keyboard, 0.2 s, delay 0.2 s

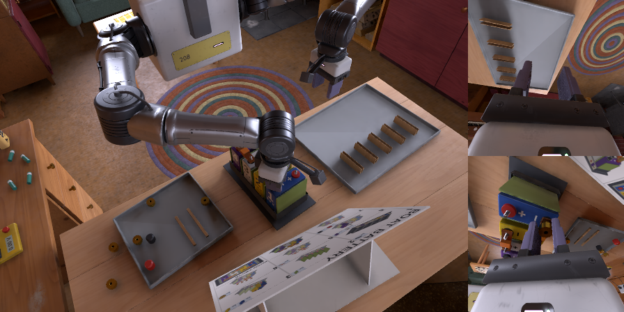R 40 650 415, 0 100 0, -41 0 -91, 22. L 198 591 678, 0 100 0, -56 0 83, 47. Base. Camera 799, -8 79 61, 100 10 0

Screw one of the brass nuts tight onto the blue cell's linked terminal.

R> e19 x22
